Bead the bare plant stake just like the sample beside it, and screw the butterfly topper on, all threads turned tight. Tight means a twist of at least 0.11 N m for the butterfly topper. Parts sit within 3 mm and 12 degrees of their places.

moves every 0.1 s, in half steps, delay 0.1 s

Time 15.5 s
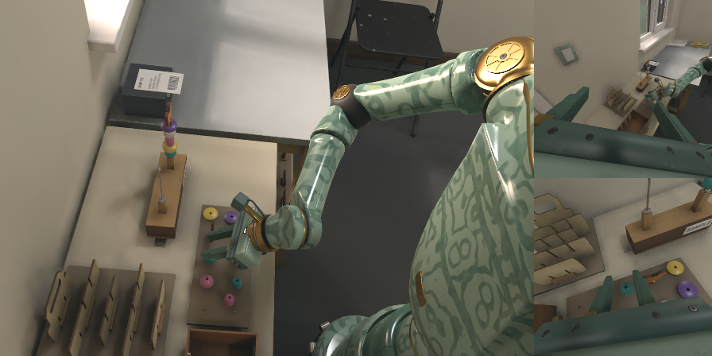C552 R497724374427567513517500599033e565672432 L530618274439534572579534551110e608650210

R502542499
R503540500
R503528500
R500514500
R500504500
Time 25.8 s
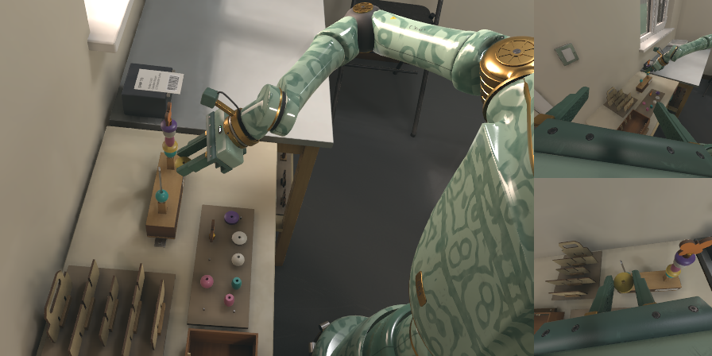C552 R479683396426567492489500599032e564642458 L530618274439534572579534551110e608649210

hold
R500498500
hold
R497500500
R478502497
R459504495
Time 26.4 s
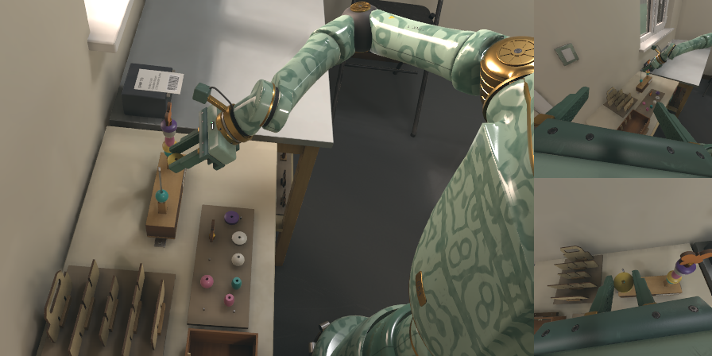C552 R477683396426567491489500599032e562642456 L530618274439534572579534551110e608649210

R463508497
R476510498
R490510500
R498514501
R501526502
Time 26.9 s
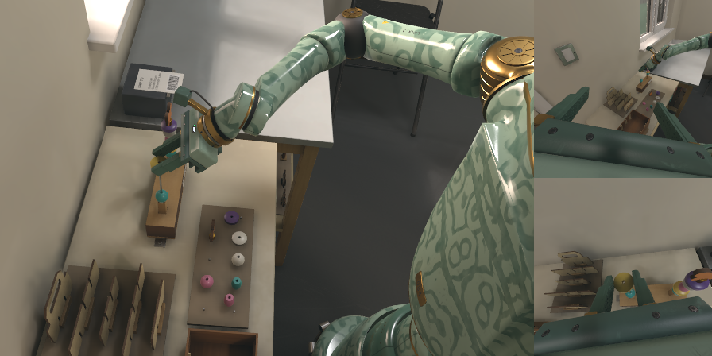C552 R470686395426567491489500599032e559643453 L530618274439534572579534551110e608649210

R500536500
R500548500
R501560502
R502560499
R502554499
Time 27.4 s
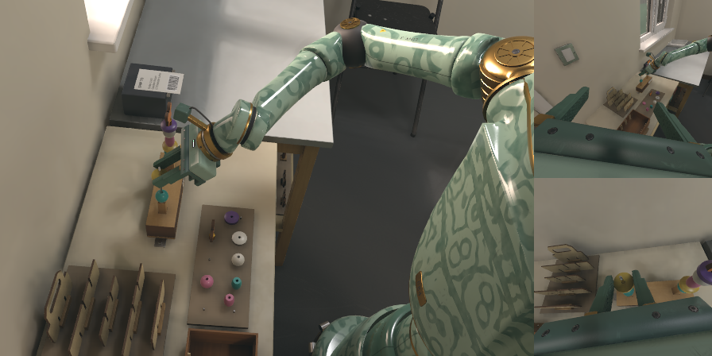C552 R470699395426567491489500599032e560649451 L530618274439534572579534551110e608649210

R503542500
R503528500
R501514502
hold
hold
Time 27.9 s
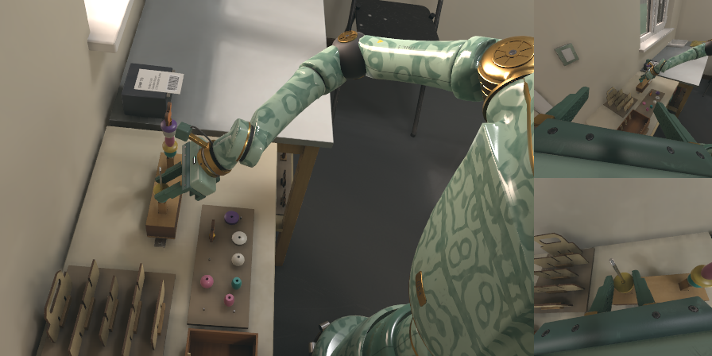C552 R470707395426567491489500599032e561653449 L530618274439534572579534551110e608649210

hold
R500498500500500500510
R500498500500500500508
hold
hold
hold
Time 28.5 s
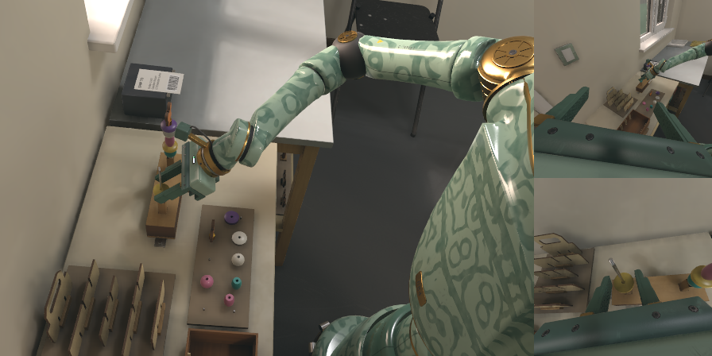C552 R470707395426567491489500599040e561652449 L530618274439534572579534551110e608649210

hold
R533494501
R563492501500498500500
R569498482500486500500
R561508458500474500497
R551518438500466500500
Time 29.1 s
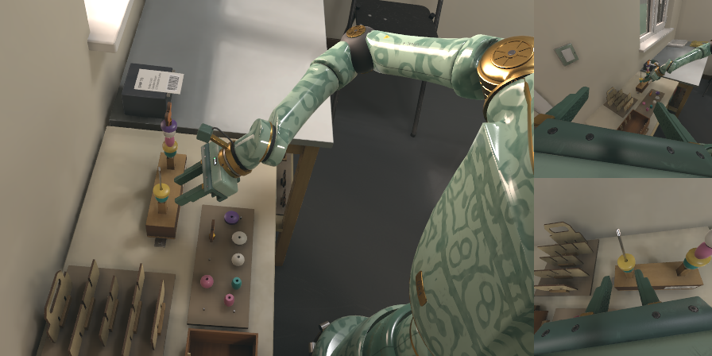C552 R483706391427567484479500598037e567653455 L530618274439534572579534551110e608649210

R542524429500464500500
R541524428500462500500
R541524428499460498496
R540522426499460498500
R539522429500462500500
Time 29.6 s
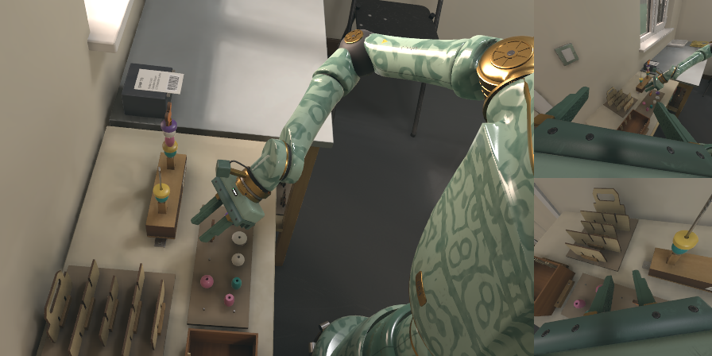C552 R495713372437567460446500584033e565654452 L530618274439534572579534551110e608649210

R541524430500462500500
R542524429500460500496
R541522430502462499500
R539520434502464499500
R532516446499470498500
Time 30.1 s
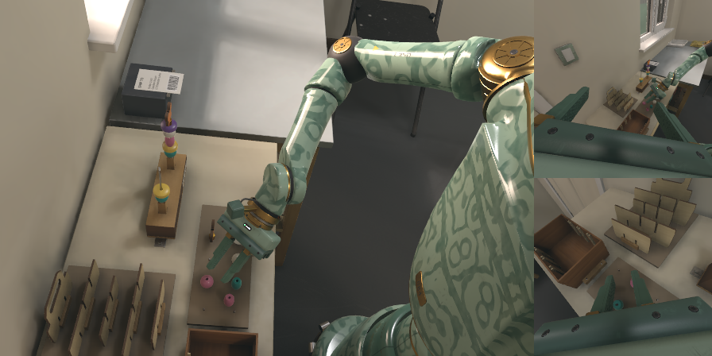C552 R506719353455567441421500561029e558653445 L530618274439534572579534551110e608649210

R524512462499478498500
R513506481
R504502495500496500500
hold
hold
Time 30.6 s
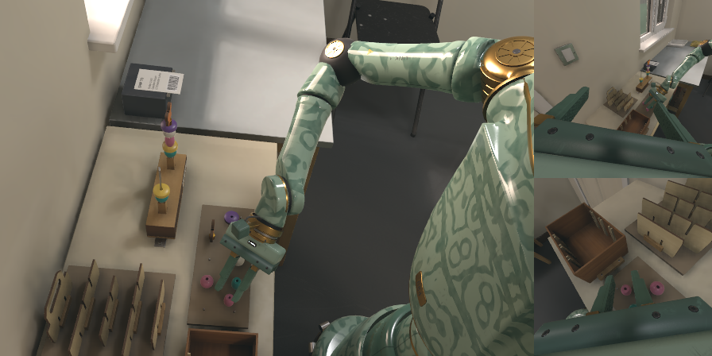C552 R509721348461567437415500552029e555652442 L530618274439534572579534551110e608649210

R506518501
R508538501
R506546501
R501542502
R501532502
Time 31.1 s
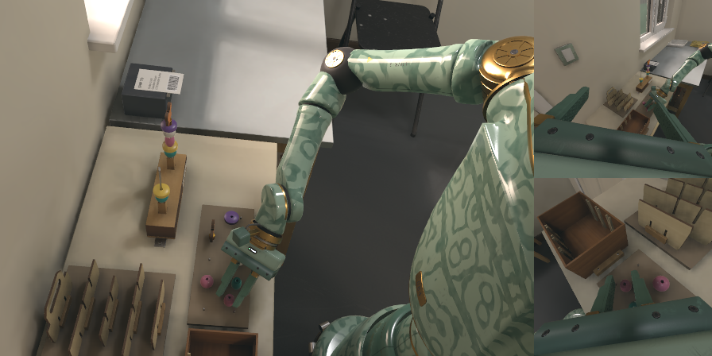C552 R510731348461567437415500552029e557657440 L530618274439534572579534551110e608649210

R503522500
R501512502
hold
hold
R500500500500500500487
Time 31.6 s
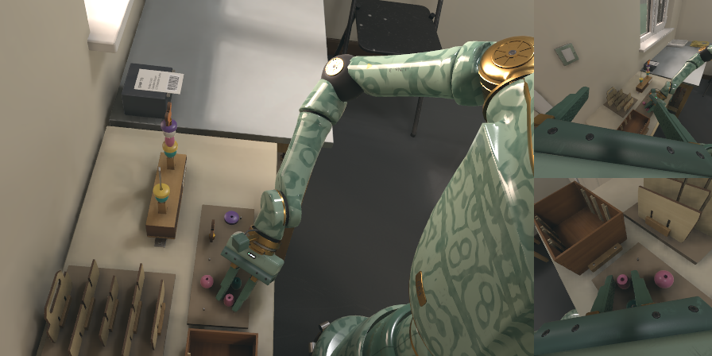C552 R510733348461567437415500552029e558659439 L530618274439534572579534551110e608649210

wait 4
R502498499500500500495
hold
hold
R501500502
hold
hold
R500480500500500500504
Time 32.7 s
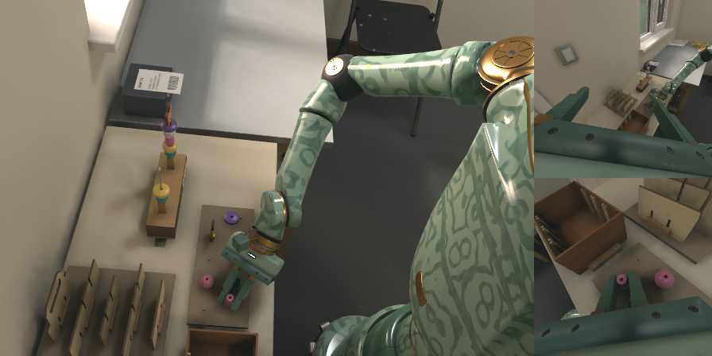C552 R510733348461567437415500552020e558659439 L530618274439534572579534551110e608649210

R498458501
R496438505
R492424513500502500500
R484428529500516500500e509470536
R476440545499528498500e526494538
